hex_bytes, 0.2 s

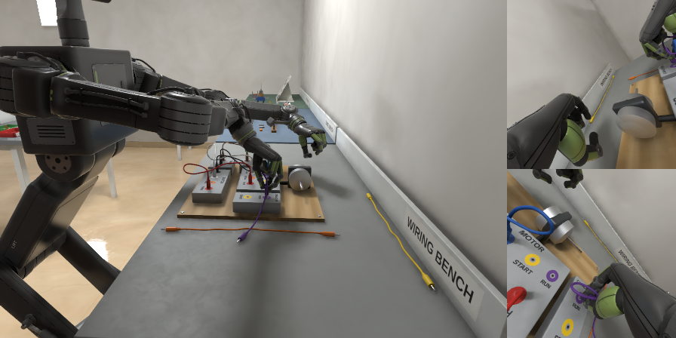R 36 335 820, -3 98 -20, 100 2 -6, 0, tips 15 38 124, 23 48 125, 6 57 126, -10 42 56, -22 41 51. L 213 319 1033, 24 87 -42, -42 48 77, 14, tips 17 -26 106, 17 -68 108, 7 -44 74, -10 -40 66, -21 -40 59. Base. Camera 407, 0 33 94, 100 0 0

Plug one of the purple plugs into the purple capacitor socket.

802800807800800800FFF80B82B7EB7F97DE7ED8027EA7EB8008008007F98127FE800800800800800800D95800800800800800800800800800800800800800800800800800800
